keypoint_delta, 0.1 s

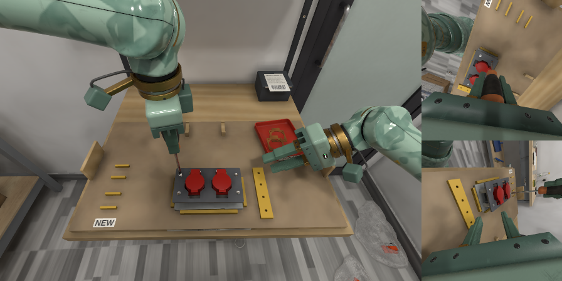R 144 380 250, -82 57 -1, -57 -82 -2, 42. L -75 291 245, 0 100 0, -24 0 97, 30. Base. Head 0 50. Camera 499, 0 77 64, 100 0 0

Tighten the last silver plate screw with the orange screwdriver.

R500500500 L500499501498501465502501533 B500500500
